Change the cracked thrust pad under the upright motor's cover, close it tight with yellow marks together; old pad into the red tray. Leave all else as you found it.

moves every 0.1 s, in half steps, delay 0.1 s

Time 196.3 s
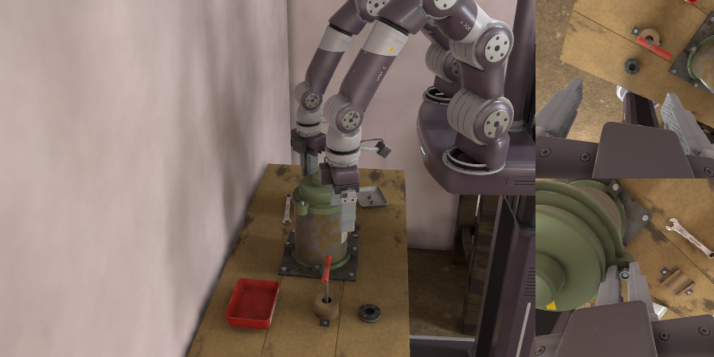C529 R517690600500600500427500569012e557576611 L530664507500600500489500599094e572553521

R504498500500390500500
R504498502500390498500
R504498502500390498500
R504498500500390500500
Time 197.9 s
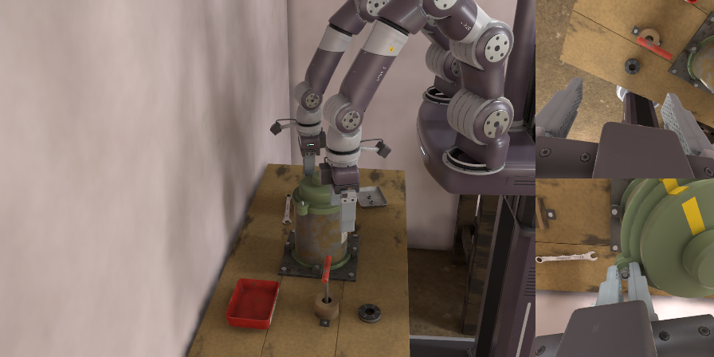C529 R517690600500600501506501400012e557576611 L530664507500600500489500599094e572553521

R502498500500578500500e492496499 Le498502500
R500498500500600502500
R500500500500608502500
R502500502500610500500
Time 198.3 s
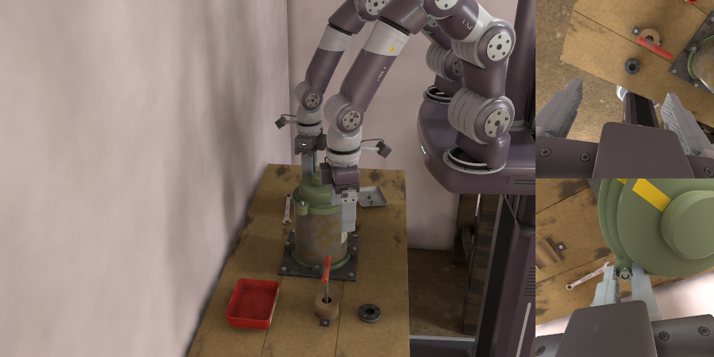C529 R518690600500600501452500412018e556575610 L530664507500600500489500599094e572553521

R502498502500610500500
R502498502500610502500
R502498502500610502500
R502498502500608500500
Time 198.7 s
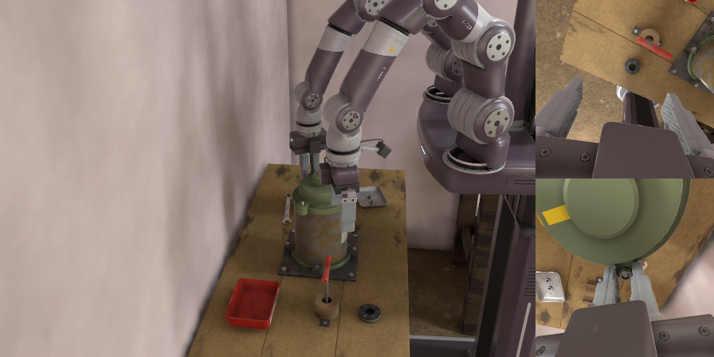C529 R517690600500600500403500478018e556575610 L530664507500600500489500599094e572553521

R502498502500608500500
R502500500500610500500
R502500500500608500500
R502498502500610500500
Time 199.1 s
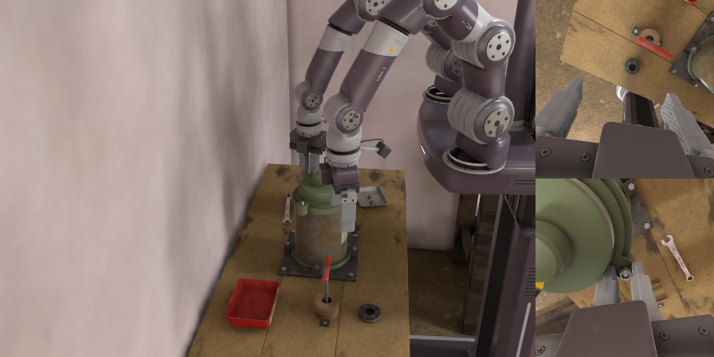C529 R517690600500600500418500557018e556576610 L530664507500600500489500599094e572553521

R502498502500610500500
R502498502500608500500
R502498502500608502500
R502498502500610502500
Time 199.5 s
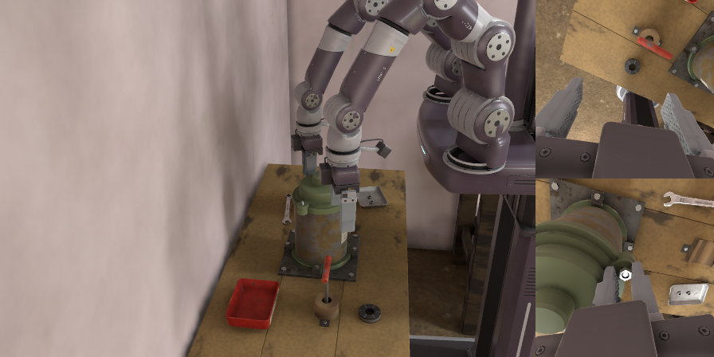C529 R517690600500600500487500599018e556576611 L530664507500600500489500599094e572553521

R502498500500610500500
R502498500500610500500
R502498502500608500500
R502498502500608500500
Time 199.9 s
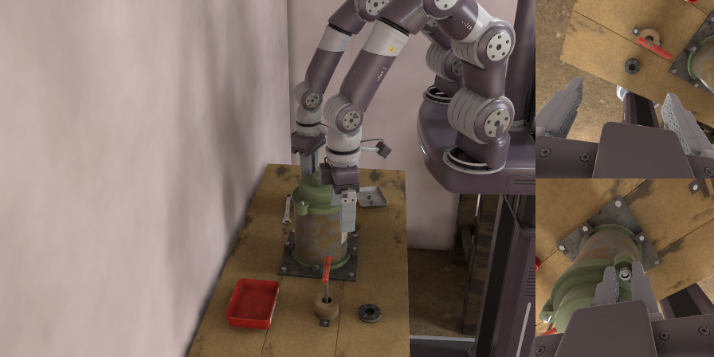C529 R517690600500600500566500575018e556576610 L530664507500600500489500599094e572553521

R502498502500610502500
R502500502500610502500
R502498500500610500500
R502498500500600500500
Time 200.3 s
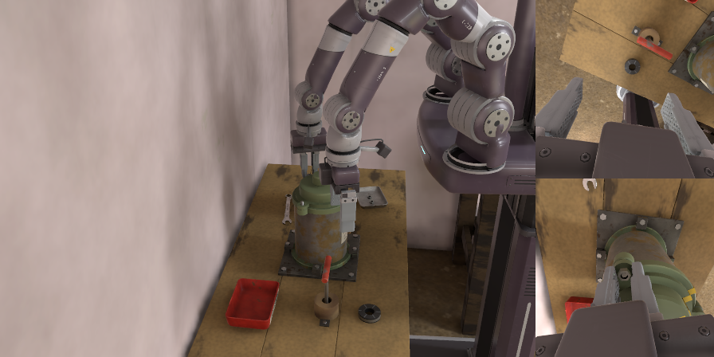C529 R518690600500600500600500502018e557576611 L530664507500600500489500599094e572553521

R502498502500562502500
R502498502500522502500
hold
hold
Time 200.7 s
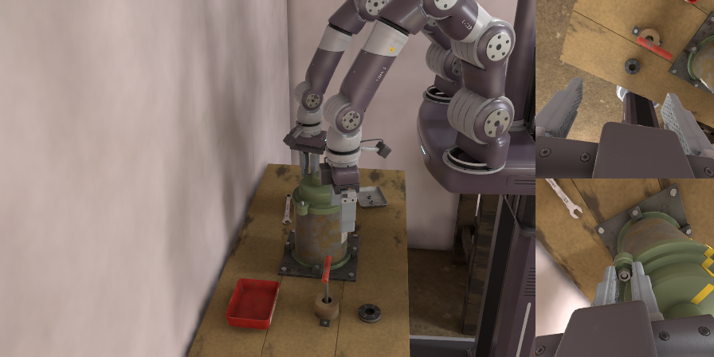C529 R518690600500600500589500454018e557576611 L530664507500600500489500599094e572553521

R502498502500476500482
R502498502500450500500
R502498502500426500500
R504500500500406498500
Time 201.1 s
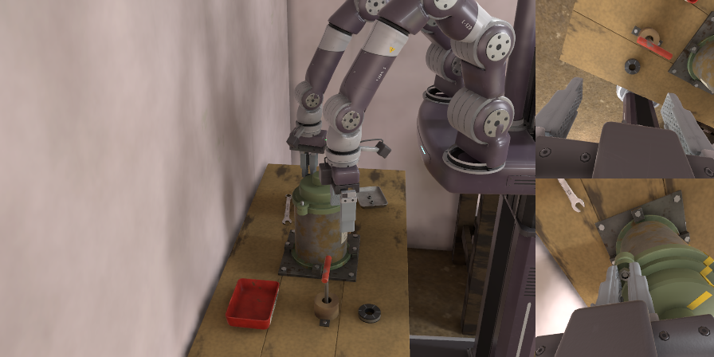C529 R517690600499600500596501471013e557576611 L530664507500600500489500599094e572553521

R504500500500400498500
R504500502500400500500
R504500502500400500500
R504498502500400498500
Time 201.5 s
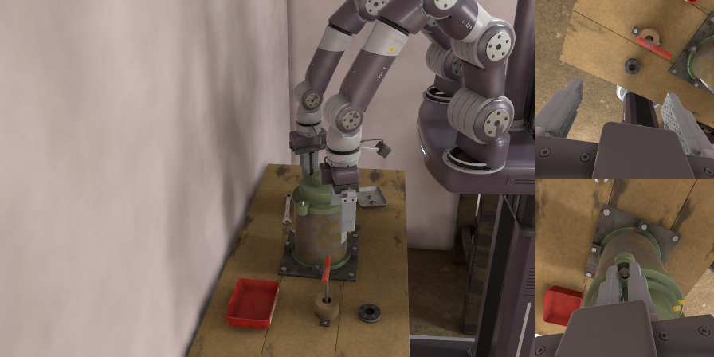C529 R517690600499600500590501543012e557575610 L530664507500600500489500599094e572553521

R504498502500398498500
R502498502500400498500
R502498500500400500500
R502498500500398500500
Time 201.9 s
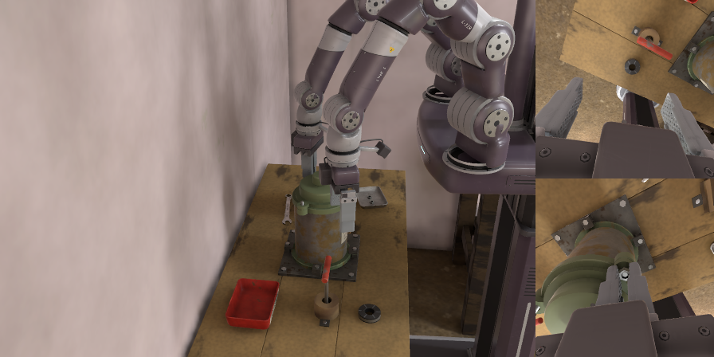C529 R517690600500600500534500594012e557576611 L530664507500600500489500599094e572553521

R502498500500398500500
R502498500500398500500
R502498500500400500500
R504498500500400498500
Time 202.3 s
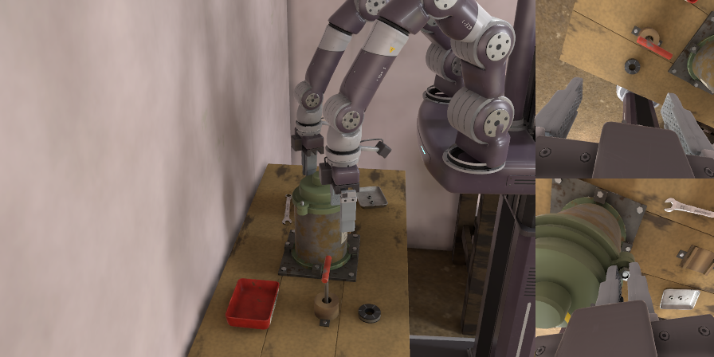C529 R517690600500600500458500591012e557576611 L530664507500600500489500599094e572553521

R504498500500400498500
R504498500498398500500
R504498500498398500500
R504498500500400500500
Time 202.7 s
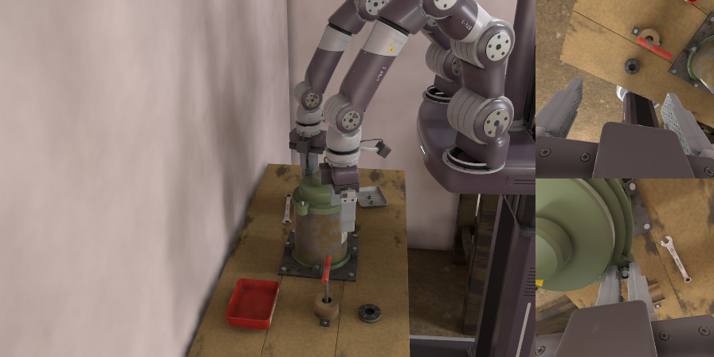C529 R517690600500600500407500536012e557575611 L530664507500600500489500599094e572553521

R504498500500400500500
R504498500500398498500
R504498500500400498500
R504498500500400500500
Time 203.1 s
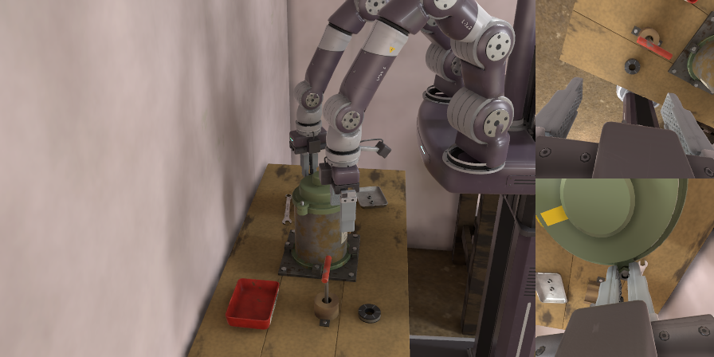C529 R517690600500600500408500460012e557576611 L530664507500600500489500599094e572553521

R504498500498400500500
R504498500498400498500
R504498500500400500500
R504498500500406500500
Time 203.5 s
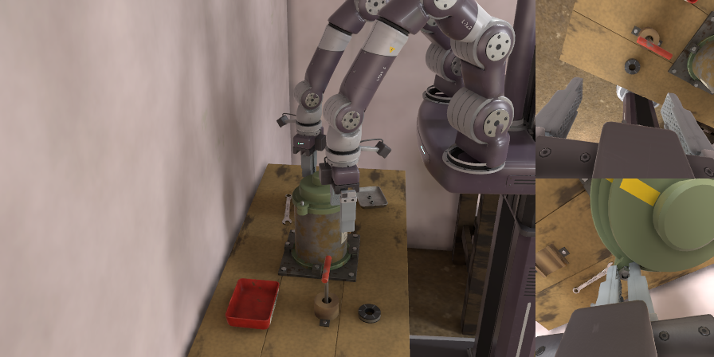C529 R517690600500600500461500408012e557576611 L530664507500600500489500599094e572553521

R504498500500440498500
hold
R504498502498498500500
hold
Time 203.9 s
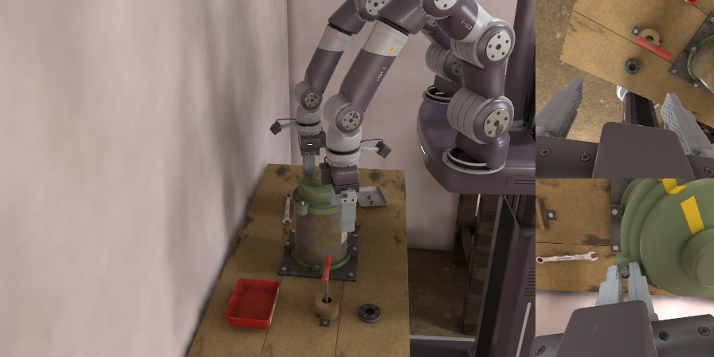C529 R517690600500600501506501400012e557576610 L530664507500600500489500599094e572553521

hold
R504498500500524500510
R504498500500550500506
R502498500500578500500
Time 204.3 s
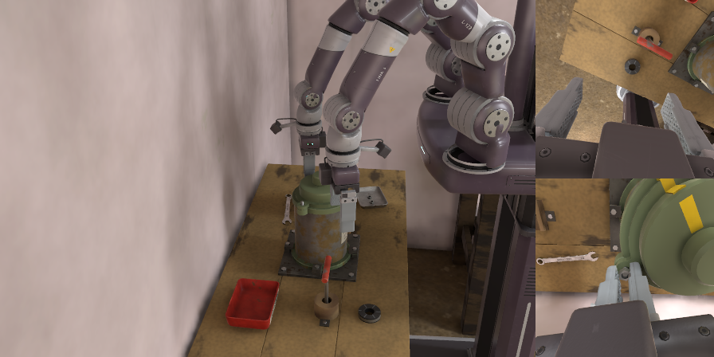C529 R517690600500600500499500400022e557575611 L530664507500600500489500599094e572553521

R500498500500600500500
R500500500500610500500
R500500502500610500500
R502498502500608500500
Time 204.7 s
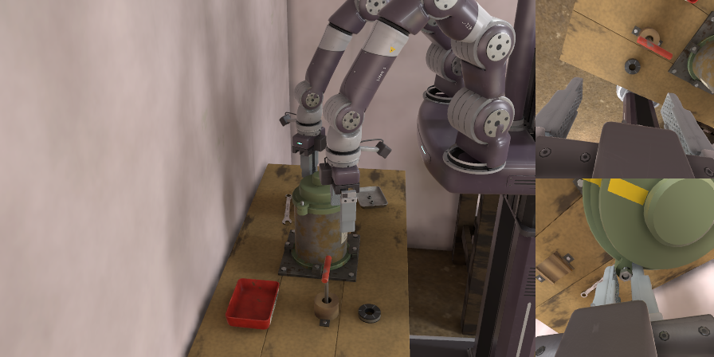C529 R517690600500600500435500424018e557576611 L530664507500600500489500599094e572553521

R504498502502610500500
R502498502502610500500
R502498502500610500500
R502498502500610500500
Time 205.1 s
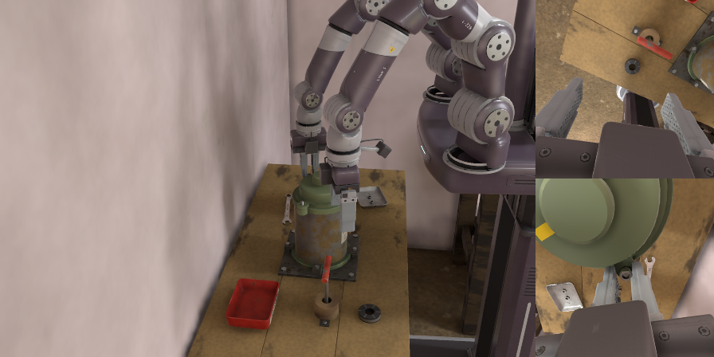C529 R517690600500600500400500498018e557576611 L530664507500600500489500599094e572553521

R502498502500608500500
R502498500500610500500
R502498500500610500500
R502500502502608500500
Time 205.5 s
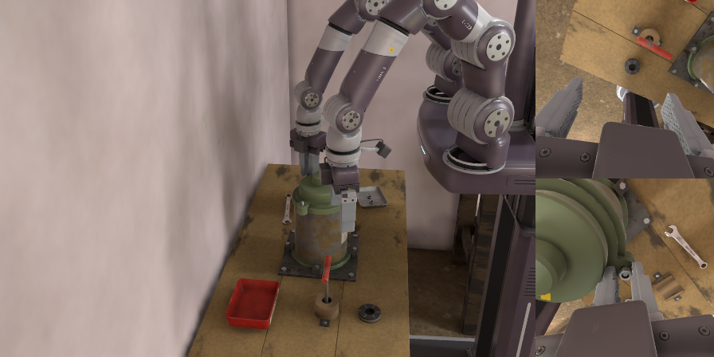C529 R517690600500600500432500573018e557576611 L530664507500600500489500599094e572553521

R502500502502608500500
R502498502500610502500
R502498502500610502500
R504498502500608500500
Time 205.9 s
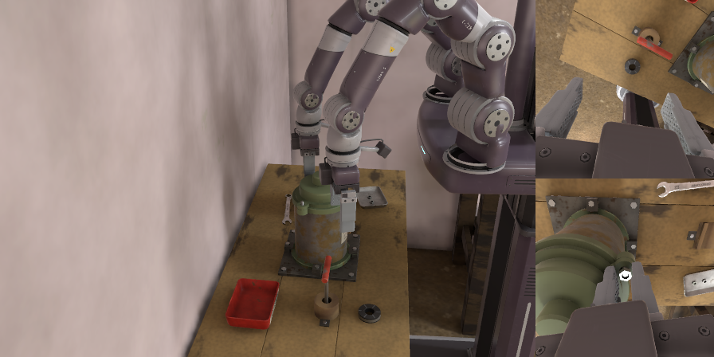C529 R517690600500600500508500600018e557576611 L530664507500600500489500599094e572553521

R502498500500608500500
R502498502500610500500
R502498502500610502500
R502498502500610502500
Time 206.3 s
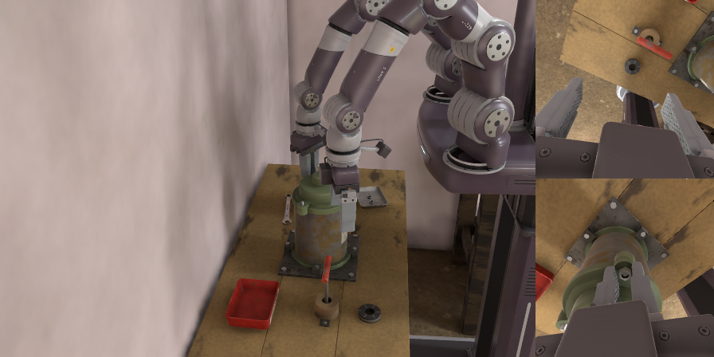C529 R517690600500600500580500561018e557576611 L530664507500600500489500599094e572553521

R502498500500610500500
R502500500500610500500
R502500502500600500500
R502498502500562500500
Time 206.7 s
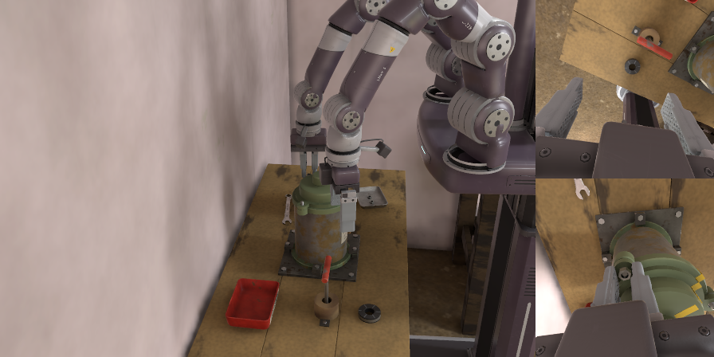C529 R517690600500600500598500481018e557576611 L530664507500600500489500599094e572553521

hold
hold
hold
R502498502500476500482
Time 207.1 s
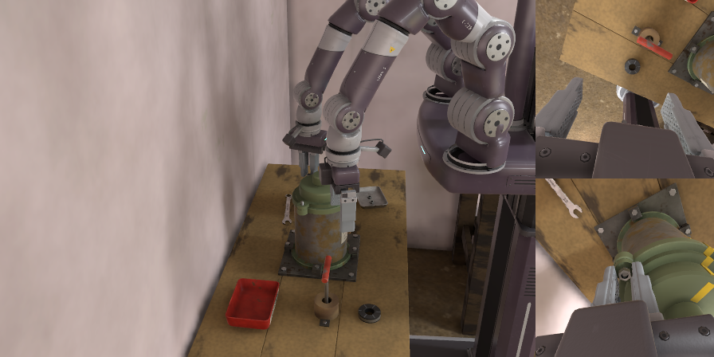C529 R517690600500600500589500455018e557576611 L530664507500600500489500599094e572553521

R502498502500450500500
R504498502500424500500
R504498502500402500500
R504500502500392500500
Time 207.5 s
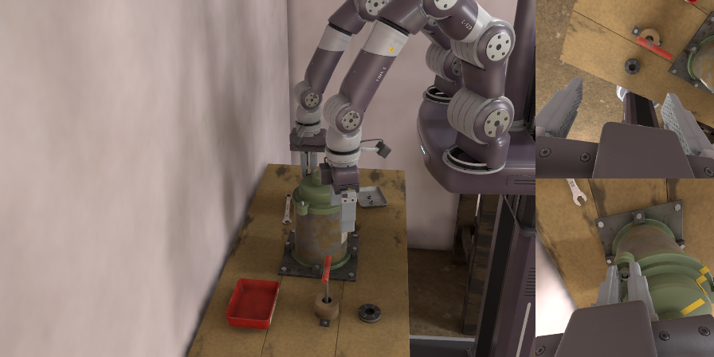C529 R517690600500600500599500488013e557576611 L530664507500600500489500599094e572553521

R504500502498392500500
R504500502498394498500
R504498502500394498500
R502498502500392500500
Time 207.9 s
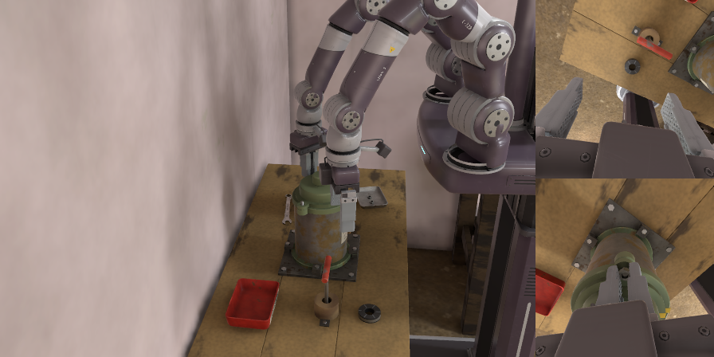C529 R517690600500600500576500565012e557576611 L530664507500600500489500599094e572553521

R502498502500392500500
R504500502500392500500
R504500502500390500500
R504500500500392500500
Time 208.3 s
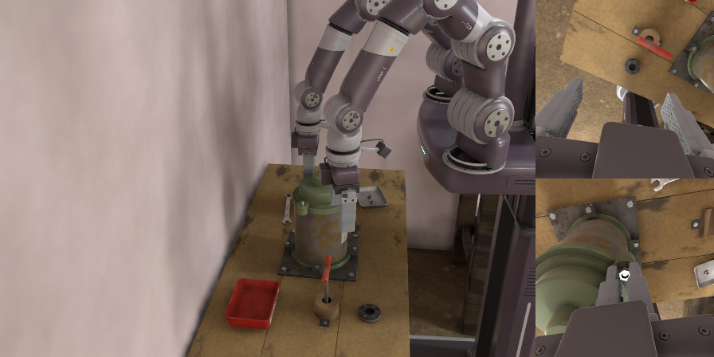C529 R517690600500600500504500600012e557576611 L530664507500600500489500599094e572553521

R504500500500394498500
R504500500500392498500
R504500500500392500500
R504500502500392500500
